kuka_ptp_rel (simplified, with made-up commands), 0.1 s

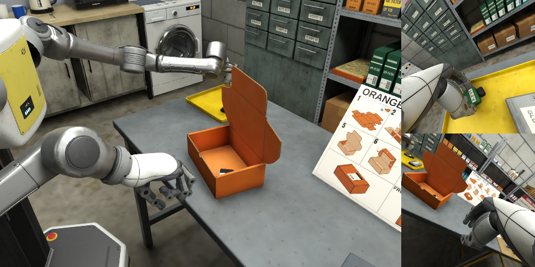R joints -7 80 12 139 63 -57 31, 505 -395 202, 19 6 -98, 93 31 20, 26, tips 15 30 134, 25 71 136, 7 72 135, -11 44 72. L joints 51 39 -40 64 23 -81 76, 802 435 26, 0 1 -100, -63 -77 -1, 38, tips 14 -23 134, 26 -77 135, 7 -77 135, -11 -44 67. Torso joints 673. Base. Camera 522 -872 667, 8 83 -55, 99 -12 -3

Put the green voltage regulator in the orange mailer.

R: GRIP(25.8)
L: GRIP(23.4)
L: SET_ring({ring_x 0.0, ring_y -1.0, ring_z -1.9})
